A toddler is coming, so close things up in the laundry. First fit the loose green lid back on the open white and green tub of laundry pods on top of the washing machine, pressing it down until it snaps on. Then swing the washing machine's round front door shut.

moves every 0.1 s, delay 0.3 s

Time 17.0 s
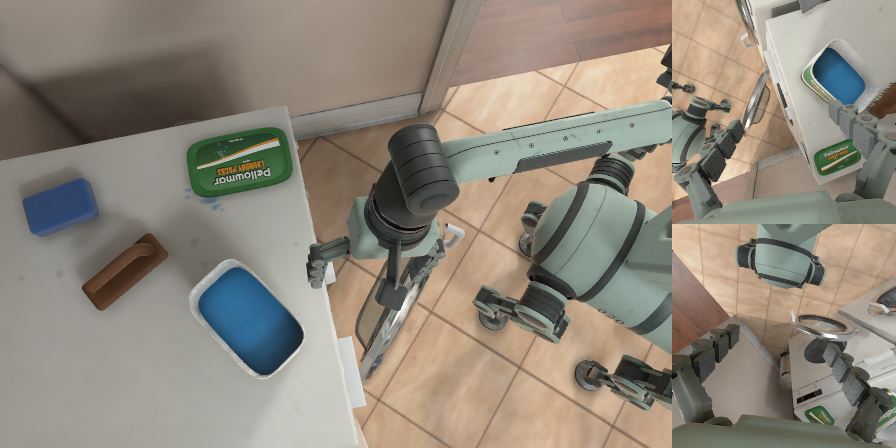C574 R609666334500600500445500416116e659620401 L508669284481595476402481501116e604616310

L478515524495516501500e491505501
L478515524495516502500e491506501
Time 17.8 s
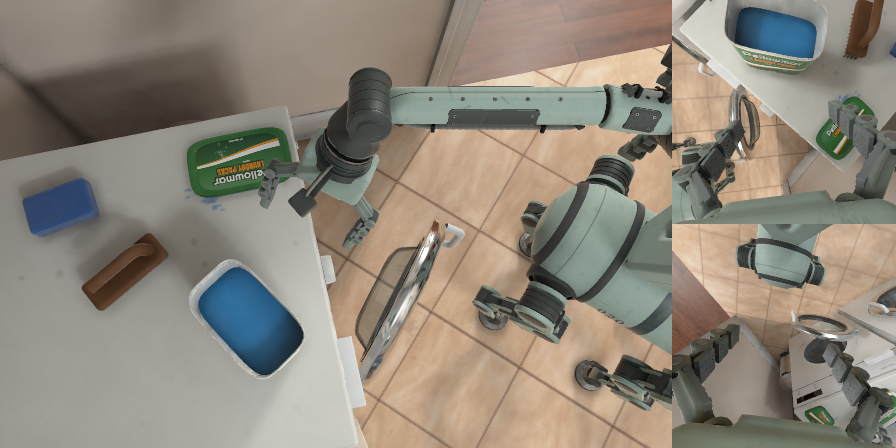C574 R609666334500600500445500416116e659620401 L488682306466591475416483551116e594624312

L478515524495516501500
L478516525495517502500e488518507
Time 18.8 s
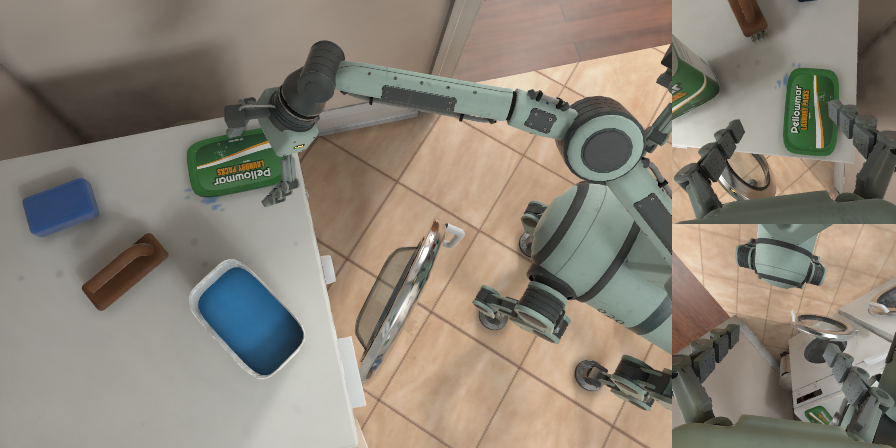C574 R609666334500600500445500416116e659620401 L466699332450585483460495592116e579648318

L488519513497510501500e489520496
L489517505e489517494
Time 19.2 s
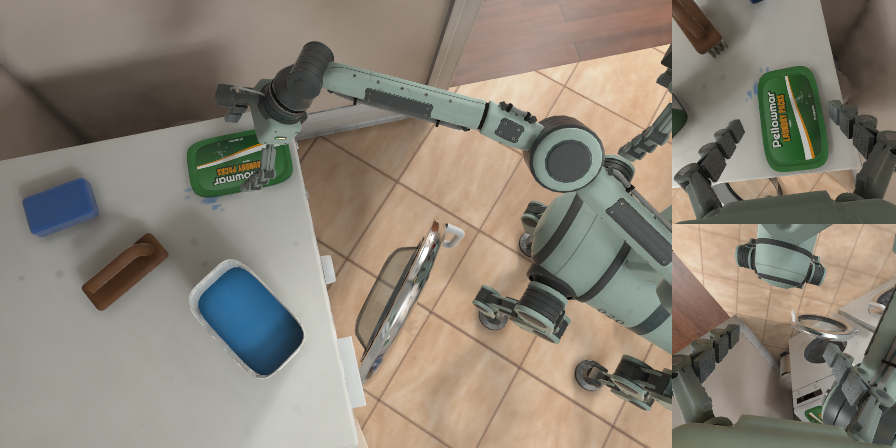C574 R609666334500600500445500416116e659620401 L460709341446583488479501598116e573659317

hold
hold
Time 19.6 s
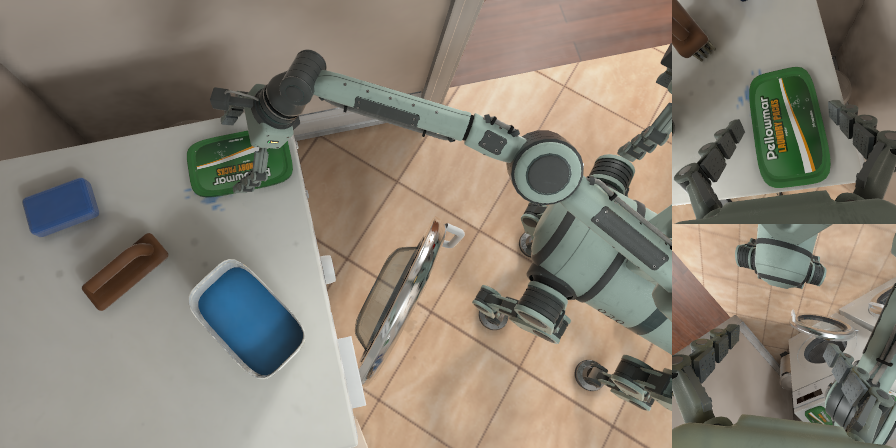C574 R609666334500600500445500416116e659620401 L458711341445583488479500598116e570663316

L501513500500501500500
L500514500
L500511499
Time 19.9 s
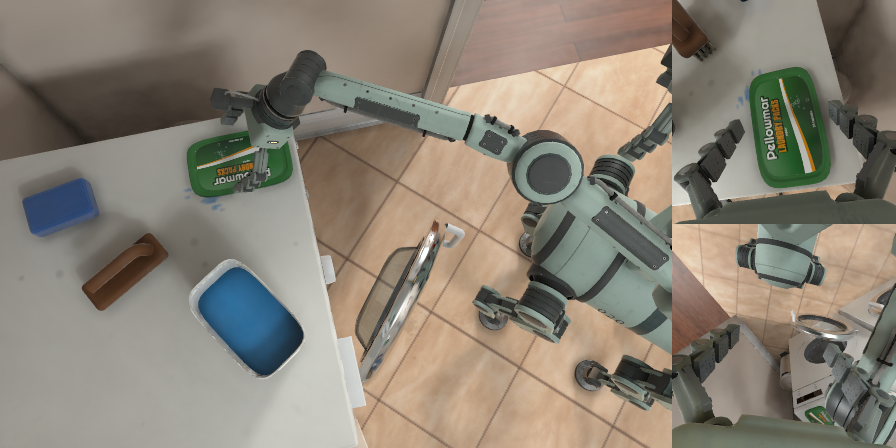C574 R609666334500600500445500416116e659620401 L458712341445583488479500598116e571663316

L500507499
hold
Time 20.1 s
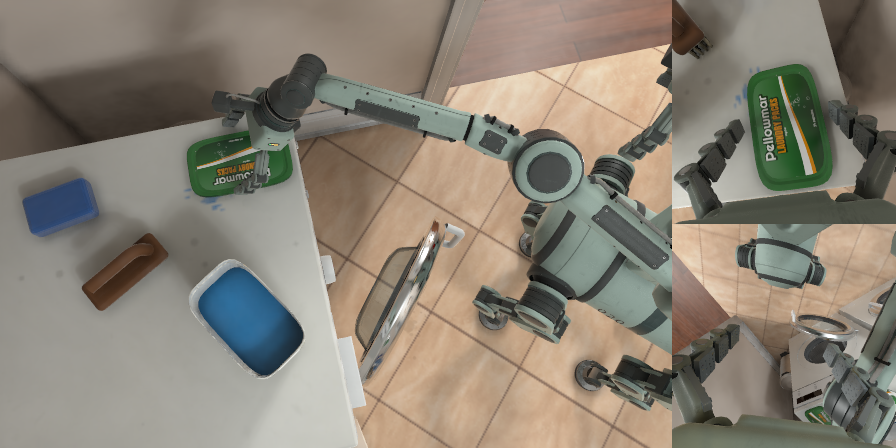C574 R609666334500600500445500416116e659620401 L458715341445583489480500598116e571663317

hold
L500499501500500500483
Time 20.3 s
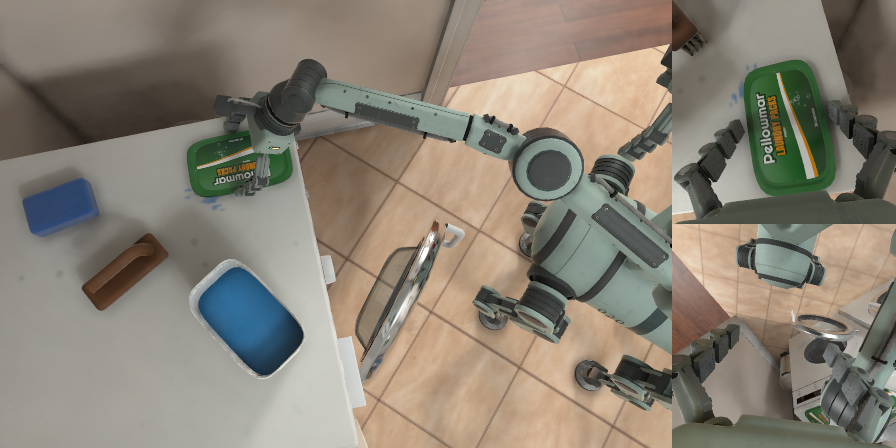C574 R609666334500600500445500416116e659620401 L458717340445583489480500598116e571664318

hold
hold
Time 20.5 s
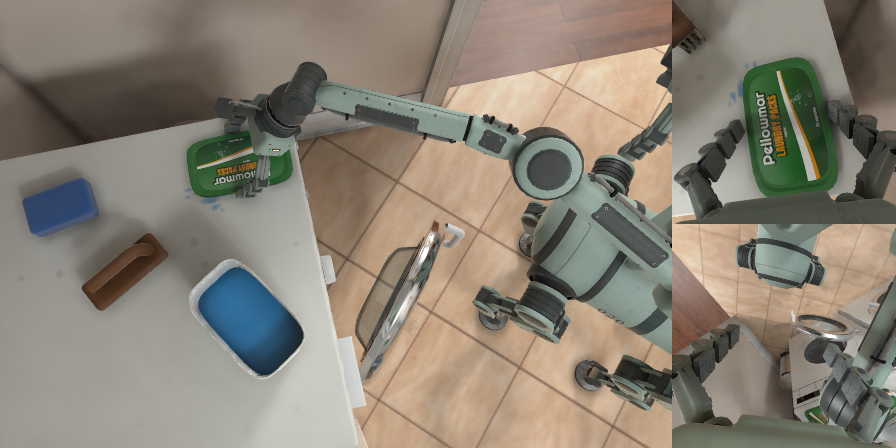C574 R609666334500600500445500416116e659620401 L458717340445583489480500598116e571664318

hold
hold
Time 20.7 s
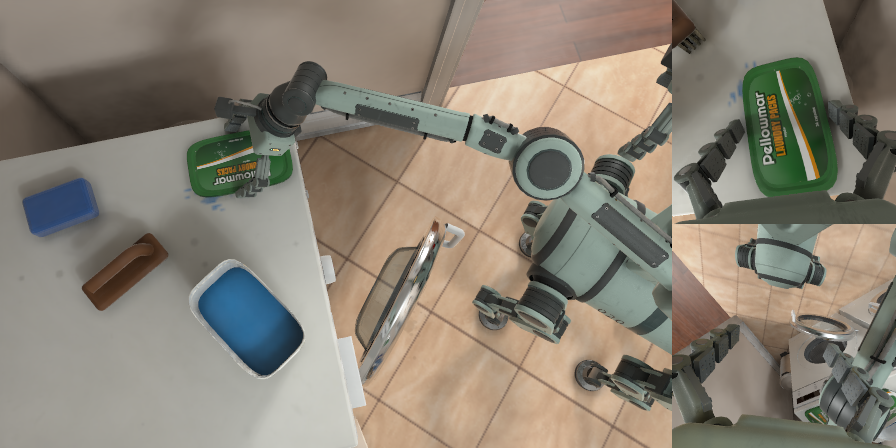C574 R609666334500600500445500416116e659620401 L458717341445583489480500598116e571664317

hold
hold
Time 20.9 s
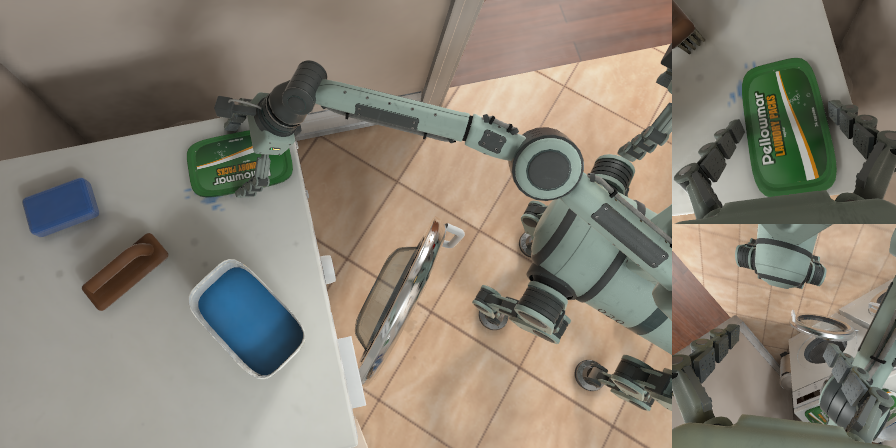C574 R609666334500600500445500416116e659620401 L458717341445583489480500598113e571664317

hold
hold
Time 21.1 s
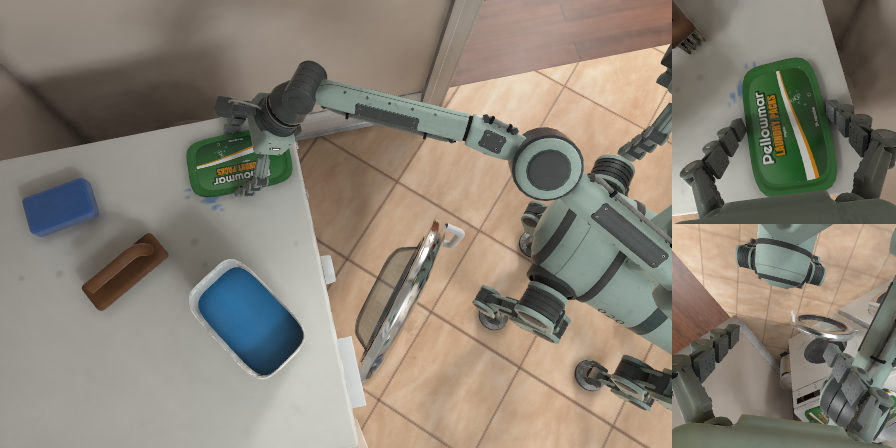C574 R609666334500600500445500416116e659620401 L458717341445583489480500598111e571664317

hold
L501489497500501500500
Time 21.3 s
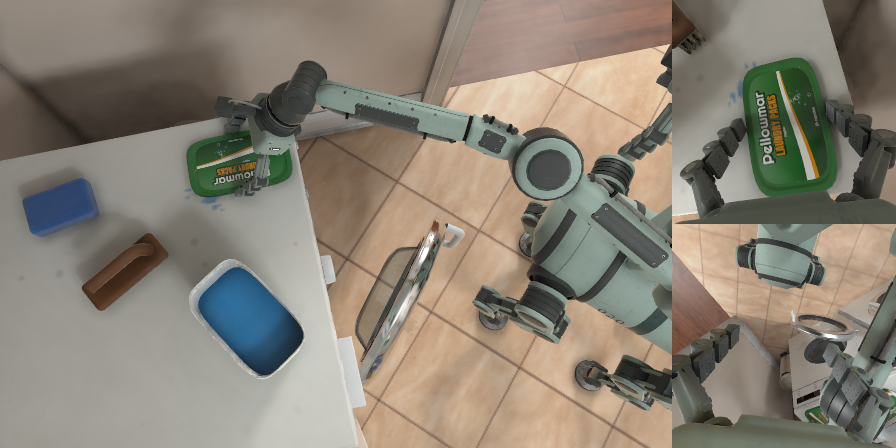C574 R609666334500600500445500416116e659620401 L458717341445583489480500598111e571664317

L501476493500503500500
L503466484500509500500
L504464475500514500500e516459498
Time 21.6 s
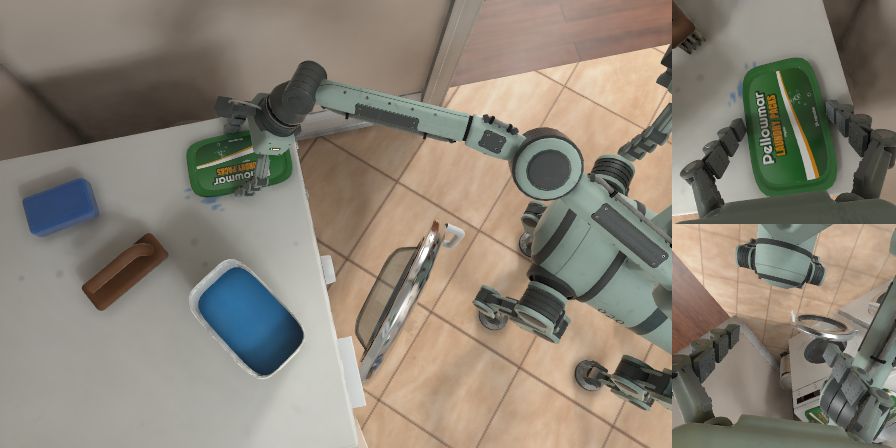C574 R608666334500600500445500416116e659620401 L458716340445583489481500598111e572663318

L505462470500517499500e515458490
L505461468500517499500e510462484
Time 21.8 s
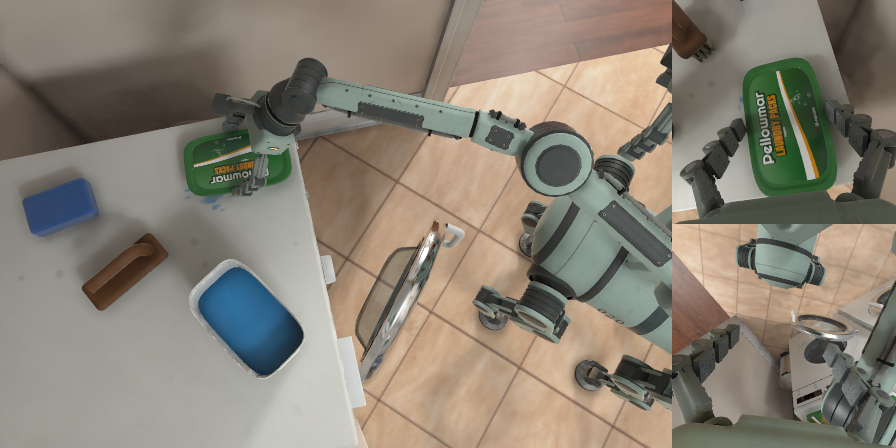C574 R609666334500600500445500416116e659620401 L459708337444583492487500599111e574656318

L505462465500517500500e507467482
L506466462500518500500e505473482
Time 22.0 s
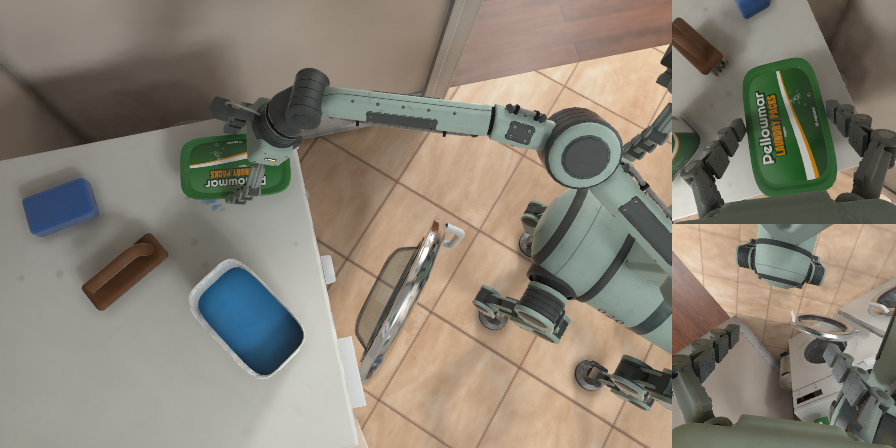C574 R609666334500600500445500416116e659620401 L460700330444583500500500600111e578646316

L506474458500518499500e502478479
L506482453499518500500e498480475
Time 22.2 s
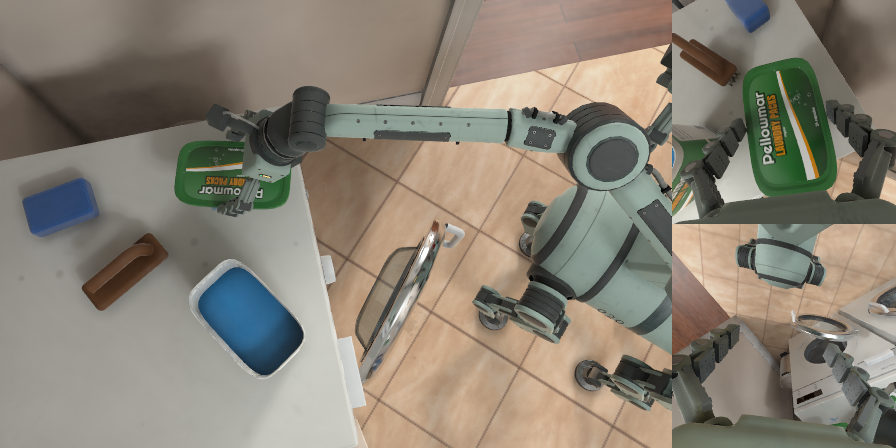C574 R609666334500600500445500416116e659620401 L461690321444583510516499599111e580638312

L507492450499518500500e496481469
L508498450500518500500
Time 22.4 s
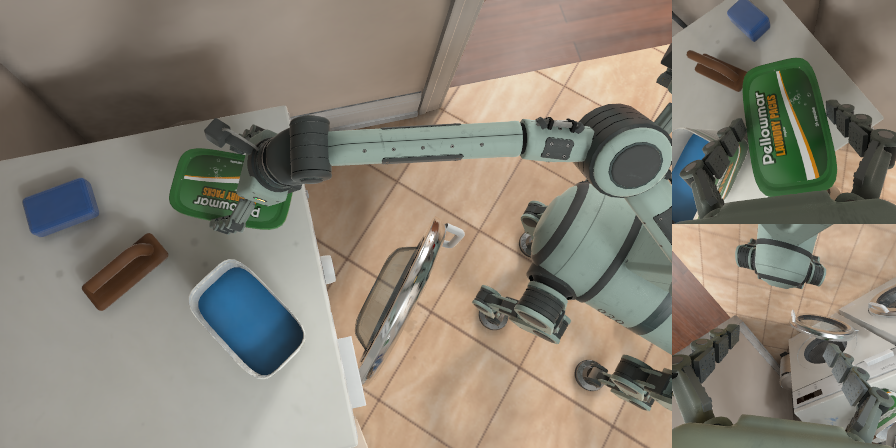C574 R609666334500600500445500416116e659620401 L462685314446583515527499596111e580633307

L508500450500518500500
L507501450500517500500
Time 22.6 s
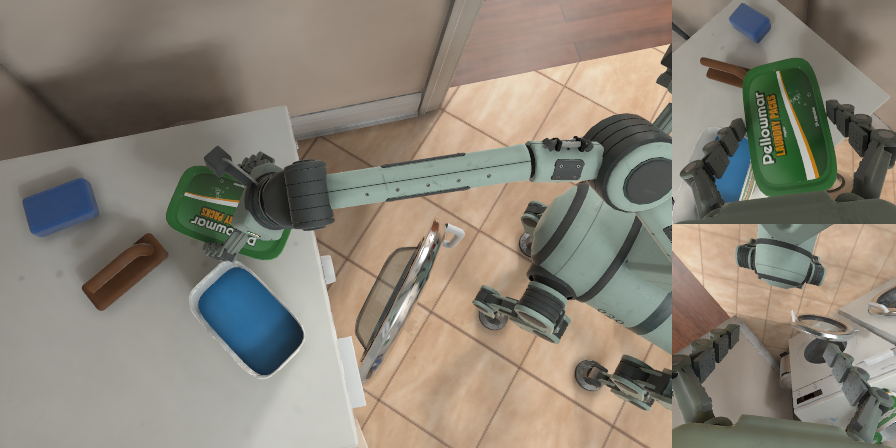C574 R609666334500600500445500416116e659620401 L464683300449583524543500590111e579629301

L507503454500516499500
L506505459499515499500e487504470
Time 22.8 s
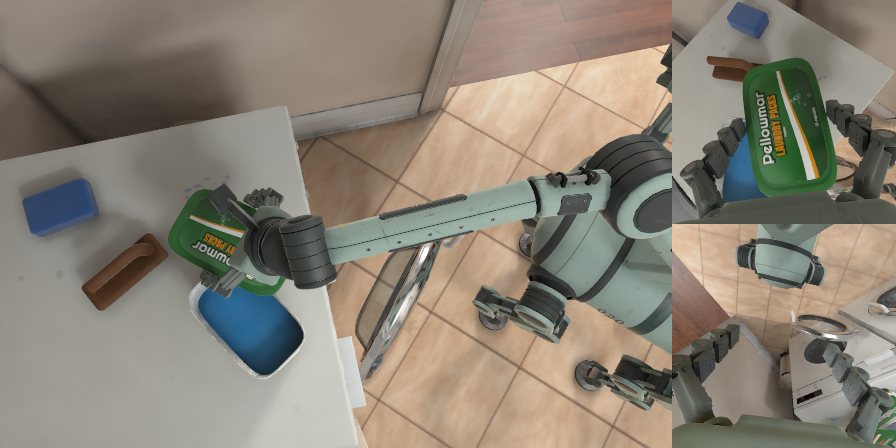C574 R609666334500600500445500416116e659620401 L465683292452582529552500585111e578625291

L505506469499511500500e489506481
L503506480500507500500
